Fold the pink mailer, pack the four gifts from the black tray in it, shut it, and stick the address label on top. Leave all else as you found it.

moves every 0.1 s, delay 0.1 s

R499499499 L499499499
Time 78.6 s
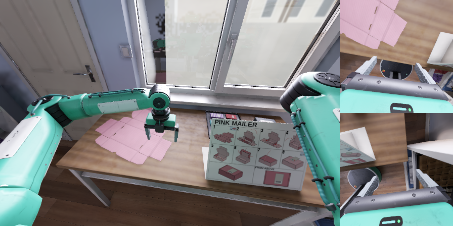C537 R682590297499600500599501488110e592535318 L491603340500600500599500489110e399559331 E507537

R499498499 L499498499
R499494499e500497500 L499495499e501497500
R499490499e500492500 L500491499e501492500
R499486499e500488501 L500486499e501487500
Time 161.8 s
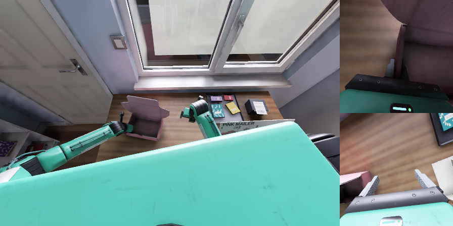C559 R532676342494597523598511481103e574650251 L425711346511586549598500479024e369616256 E488560

hold
L501503501
L500490499502500500500
L499474497499500501500
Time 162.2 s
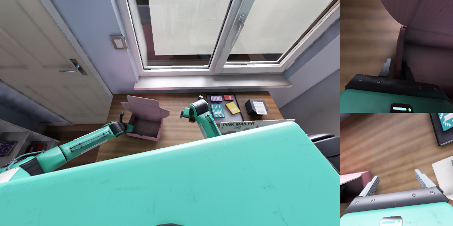C559 R532676342494597523598511481103e575650251 L425710346511585552598500479032e369617255 E488560

L498457493492499502500
L496450487485500504500
L484456487483500504500
L469468489485500503508
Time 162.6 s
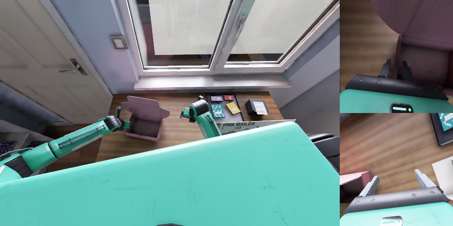C560 R533676342494597523598511481103e575650250 L424694343508591541598501479032e363608256 E488560

L455482493489500502500e481471498
L447493496493500502500e483475493
L445498498495500501500
L449499498496500501500
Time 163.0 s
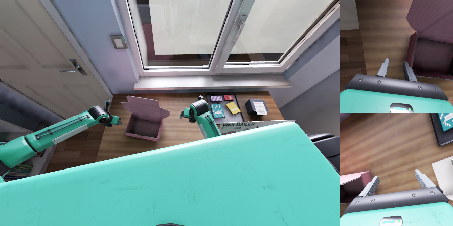C560 R533676342494597523598511481103e575650250 L406686340505596526598501479040e355596255 E488560

L459498499497500501500
L471499499498500501500
L485499499
L495499499499500500500
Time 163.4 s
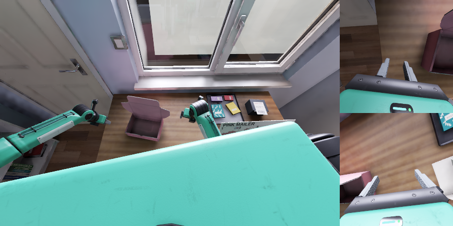C560 R533676342494597523598511481103e575650250 L388685339504598521598500479040e352591251 E488560

hold
hold
Re503500503
Re521497512
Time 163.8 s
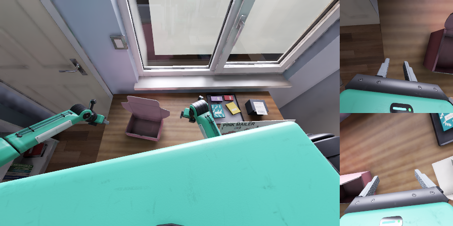C560 R533676342494597523598511481103e575650250 L386685339504598520598500479040e351591251 E488560

Re539492521
Re546488527
R502501499e544485529
Re542482531
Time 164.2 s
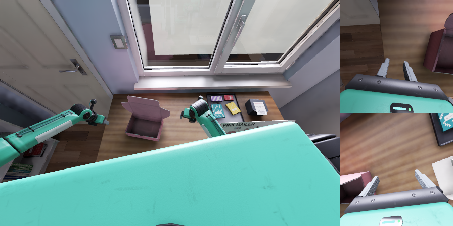C560 R533676342494597523598510481103e589647257 L387685339504598520598500479040e351591251 E488560

Re540480533
Re536478533
Re533476534
R501500499e530473534
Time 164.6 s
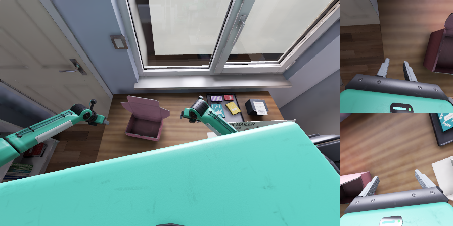C560 R533676342494597523598510481103e606638270 L386685339504598520598500479040e351591251 E488560

Re526473534
Re522472534
R501499499e519472533
Re516471532
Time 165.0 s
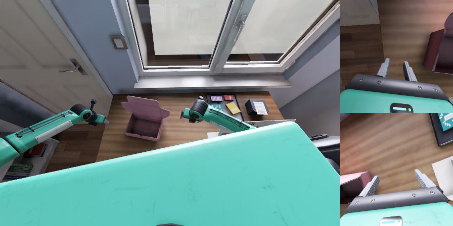C560 R532676342494597523598510481103e617627285 L386685339504598520598500479040e351591251 E488560

R501499499e512471531
R501499499e509471530
R501499499499500500500e507472530
Re504472529
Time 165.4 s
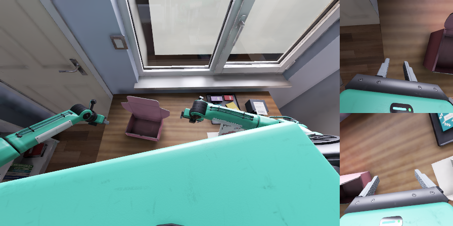C560 R532676341494597523598511481103e623614298 L386685339504598520598500479040e351591251 E488560

R501499499e503472527
Re501473525
Re499474525
R501499499e497475523
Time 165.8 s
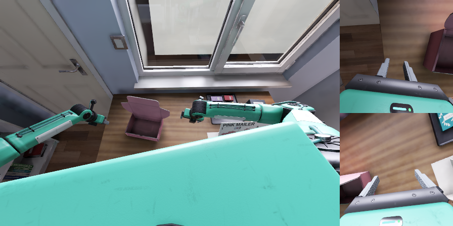C560 R533676341494597523598510481103e624603309 L386685339504598520598500479040e351591251 E488560

Re498484514
hold
hold
R509502513498499499500
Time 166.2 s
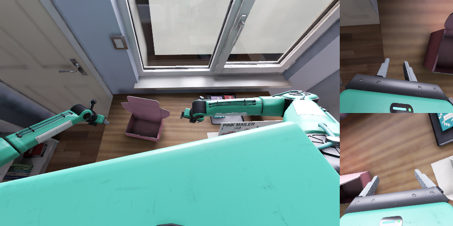C560 R533676341494597522598510481103e624596315 L386686339504598520598500479040e351591251 E488560

R518504529497497498500
R525506541495495498500
R528506547494494498500
R531506549494494498500
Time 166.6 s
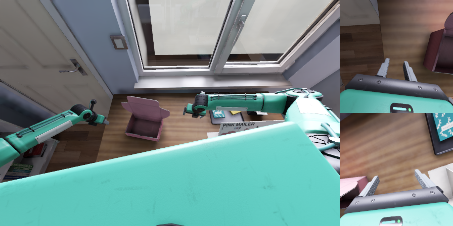C560 R539679352496598518599507485103e625592317 L386685339504598520598500479040e351591251 E488560

R532506547494494497500e495489512
R538506542494494497500
R543507535495494497500
R551508524498494498500
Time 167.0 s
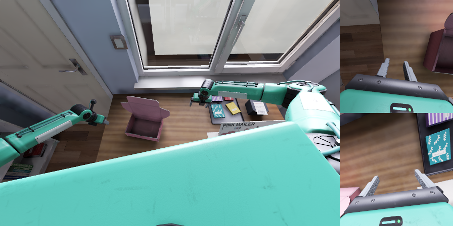C560 R553681373498600508600502493103e624587320 L386685339504598520598500479040e351591251 E488560

R556508514501494499500
R558508503502495500500
R557509496502496500500e520490483
R555517493501496499500
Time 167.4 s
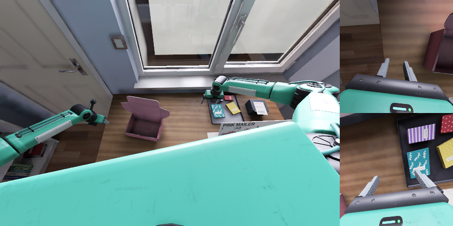C560 R576685380499600506600501502103e630585315 L386685339504598520598500479040e351591250 E488560

R548525495501497499500
R536530497
R523528498501499500500
R511517499
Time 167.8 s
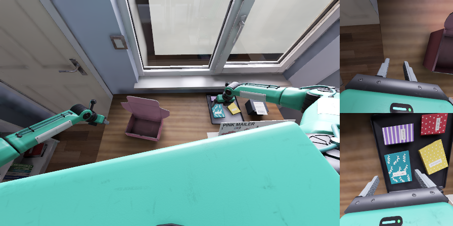C560 R596696379499600507600500506103e635585310 L386685339504598520598500479040e351591251 E488560

hold
hold
hold
R500499499
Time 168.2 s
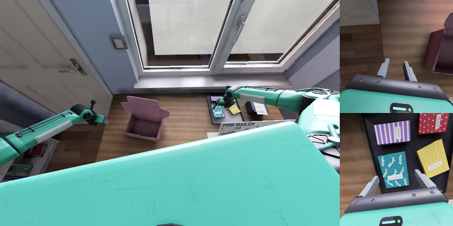C560 R599700379499600508600500507103e634587310 L386685339504598520598500479040e351591251 E488560

hold
R499499499
hold
R499498498
hold
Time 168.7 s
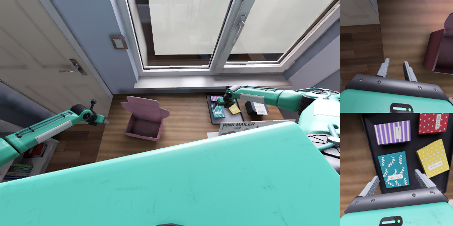C560 R599700379499600508600500507103e634587310 L386685339504598520598500479040e351591251 E488560

R500499499
hold
R499506499
R498518497499500500500
R497525497
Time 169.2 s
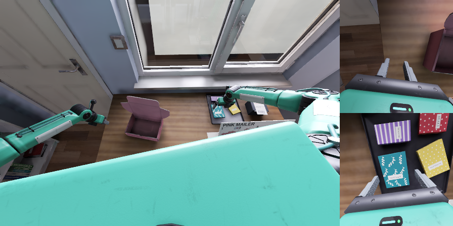C560 R599701379499600508600500507103e633587310 L386685339504598520598500479040e351591251 E488560

R498524498
R499516499500499500481
R498507499
hold
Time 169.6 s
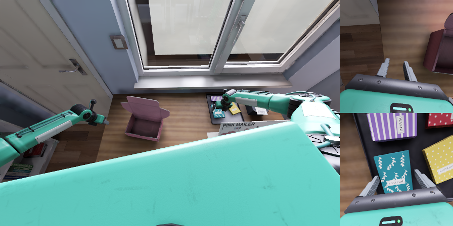C560 R598711378499600507600501507091e629594311 L386685339504598520598500479040e351591251 E488560

hold
hold
hold
hold
R499482498e506488502
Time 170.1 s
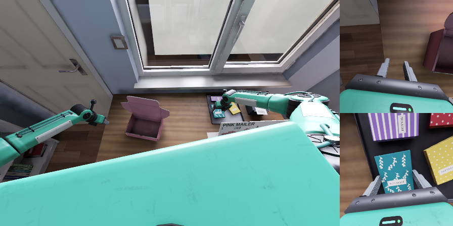C560 R598711378499600507600501508089e629594312 L386685339504598520598500479040e351591251 E488560

R497463498
R490448500500501500500
R478444501 L500499498
R461454503500503500500
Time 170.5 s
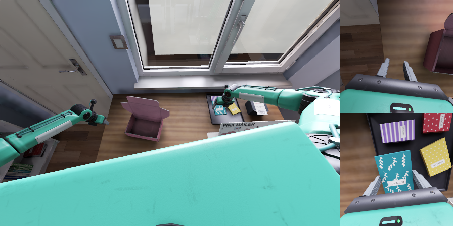C560 R594695378499600507600500507089e634586310 L386685339504598520598500479040e351591251 E488560

R445469505500505500500
R436480504500505500500e477506524
R435485499500505500500e474507525
R438488486500505500500e477509519
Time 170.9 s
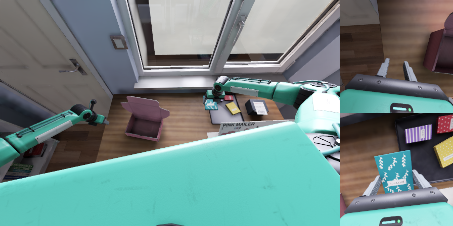C560 R571683379500600507600500500089e631584316 L386685339504598520598500479040e351591251 E488560

R442490472500505500500e482510513
R451493458500505501500e488510506
R459495449500504501500e492510502
R464497444500504500500
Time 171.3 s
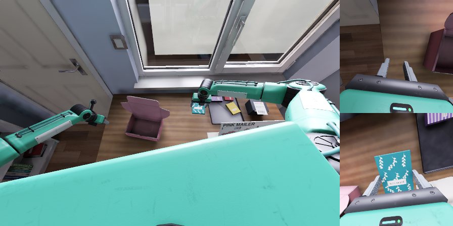C560 R548679366500600507600500492089e624587321 L386685339504598520598500479040e351591250 E488560

R466497443499504500500
R467497442499504500500
R467497443500504500500
R462498446500505501500e477521505
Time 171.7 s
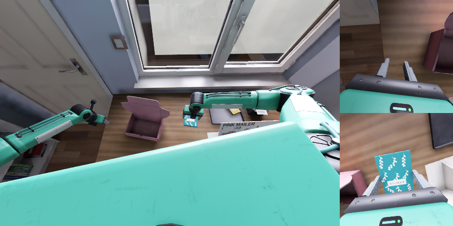C560 R533678341501600507599500486089e620593320 L386685339504598520598500479040e351591251 E488560

R457499452500505501500
R448502470
R440505488
R437505505e437520518
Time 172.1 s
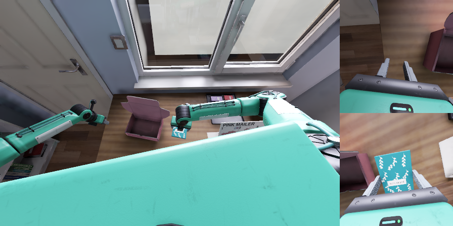C560 R513679325501600507598501481089e607604323 L386685339504598520598500479040e351591251 E488560

R437506513500500500500e437513517
R437506517e436510513
R437506516e437508508
R438506516e437506505
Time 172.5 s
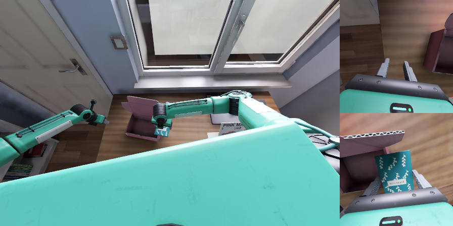C560 R485682330502600506598500481089e580612329 L387685339504598520598500479040e351591251 E488560

R440508516e438503501
R445516515e441504495
R454527513e447506489
R474544508e463512484
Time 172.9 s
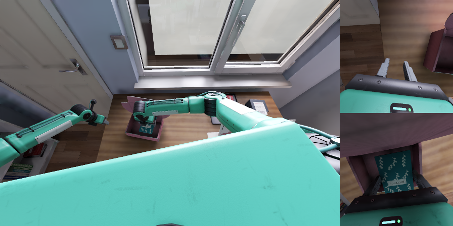C560 R460689336502600506598499481089e553614329 L387686339504598520598500479040e352591251 E488560

R493554503e477517481
R503549501e486516482
R504536500e489511486
R503519500
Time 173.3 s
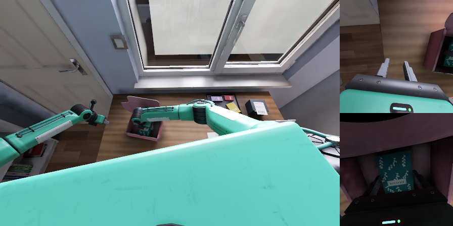C560 R455709338501600506598500481089e541620322 L387685339504598520598500479040e352591251 E488560

R502506500
hold
hold
R502502500500500500514
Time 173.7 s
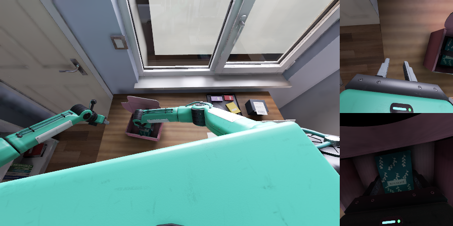C560 R455712338501600506598500481089e539621320 L387685339504598520598500479040e352591251 E488560

hold
hold
hold
R502488499
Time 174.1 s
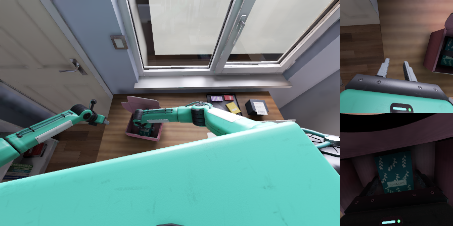C560 R455713338501600506598500481103e539621320 L387686339504598520598500479040e352591251 E488560

R502470498
R504453498
R508443498e519482521
R523451495500500500485e530484520
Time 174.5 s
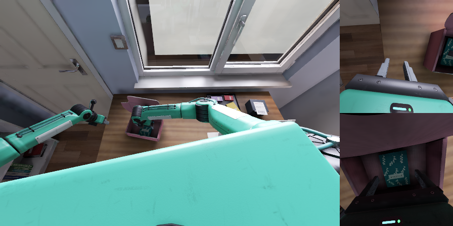C560 R456698338501600507598500481103e544618324 L387685339504598520598500479040e352591251 E488560

R544470490499500500500e547492513
R559486486497500500500e559497505
R565491485e563496500
R566492484498500500500e563494496
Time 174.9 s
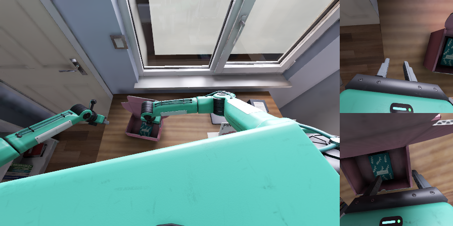C560 R475686334500600505598501481088e563614330 L387685339504598520598500479040e352591251 E488560

R565493484498500500500e562491493
R565493485497500500500e562488490
R564493486497500500500e561485487
R564493493e558480485
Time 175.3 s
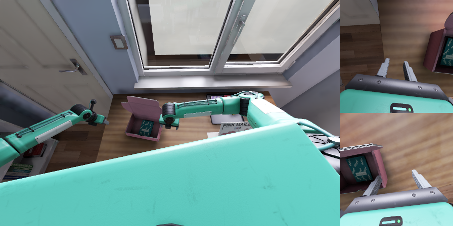C560 R502682328500600502598501481088e591610327 L387685339504598520598500479040e351591251 E488560

R563494506499498500500e555475485
R556497523500495500500e545473489
R547500540501492500500e532474494
R540501550502490500500e521477498
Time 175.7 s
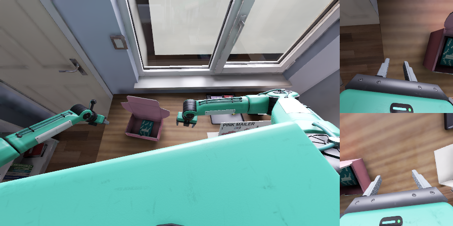C560 R527680335499600502599501486088e614600321 L386685339504598520598500479040e351591251 E488560

R535501554503490500500e514481500
R534501554503491500500e510484501
R535501555503491500500e507486502
R537501552503490500500e505489502
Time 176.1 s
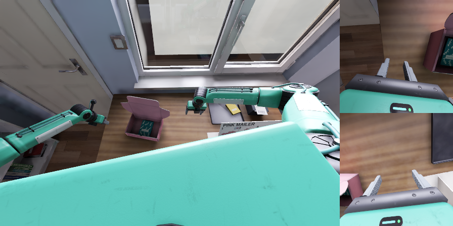C560 R542682358498600505600502501088e622591320 L386685339504598520598500479040e351591251 E488560

R541501550504490500500e506490500
R547502542504491500500e509490497
R554502533503491500500
R560502521502492500500
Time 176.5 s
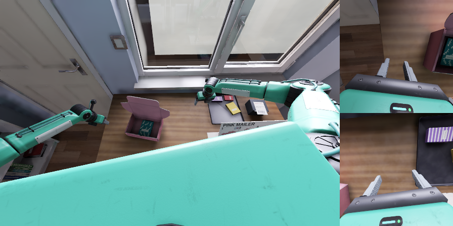C560 R561683379497599510599502516088e625586320 L386685339504598520598500479040e351591250 E488560

R563502512502493500500
R564503506503494500500
R564503504503494500500e518489483
R564503504502493500500e515489485
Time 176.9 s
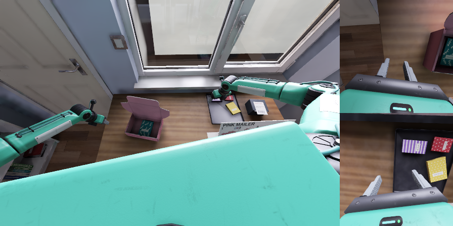C560 R588684385495599513596501526088e634582313 L386685339504598520598500479040e351591251 E488560

R564503504502493500500
R562508503502494500500
R559516503502495500500
R550524501502496499500
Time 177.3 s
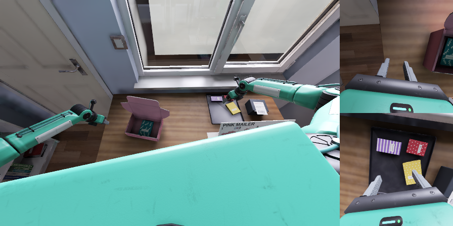C560 R615688387493599514594501535088e640579306 L386685339504598520598500479040e351591251 E488560

R534530500501498499500
R519525500
R506512499
R500501499
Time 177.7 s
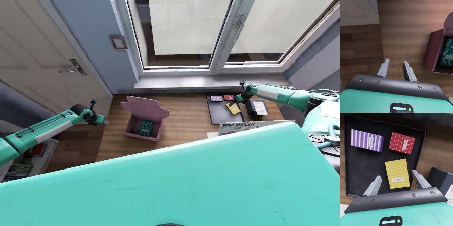C560 R629699387493599515593501538088e637585306 L386685339504598520598500479040e351591251 E488560

hold
hold
hold
hold
hold
